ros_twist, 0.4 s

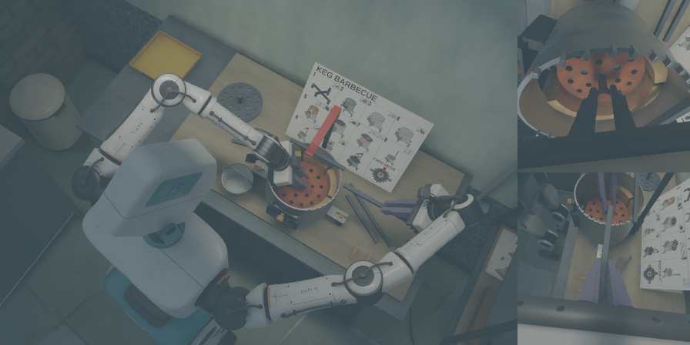R 544 -375 317, -8 56 -82, 99 15 1, 12. L 504 -124 179, 31 -38 -87, 78 63 0, 23. Base. Camera -79 -371 1683, 31 23 -92, 65 -76 3

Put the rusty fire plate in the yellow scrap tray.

right_twist: {linear: {x: 0.000, y: 0.000, z: 0.000}, angular: {x: 0.00, y: 0.00, z: 0.00}}
right_gripper: {position: 0.000}
left_twist: {linear: {x: -0.018, y: 0.000, z: 0.132}, angular: {x: 0.01, y: -0.04, z: 0.00}}
left_gripper: {position: 0.000}
cmd_vel: {linear: {x: 0.000, y: 0.000}, angular: {z: 0.000}}
